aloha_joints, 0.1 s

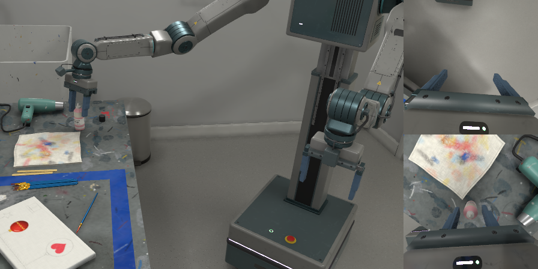R joints 44 36 41 30 -80 -26, 682 -648 831, 21 0 -98, 0 -100 0, 52. L joints 47 0 67 0 -114 0, 725 239 932, 0 0 -100, 0 100 0, 110. Torso joints 776. Camera 1645 416 1525, -76 -44 -48, -54 84 7
[0.825, 0.000, 1.172, 0.000, -1.995, 0.000, 1.00, 0.770, 0.625, 0.714, 0.529, -1.398, -0.462, 0.47, 0.776]

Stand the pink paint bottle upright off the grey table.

[0.824, 0.000, 1.173, 0.000, -1.995, 0.000, 1.00, 0.771, 0.618, 0.688, 0.525, -1.372, -0.471, 0.47, 0.776]
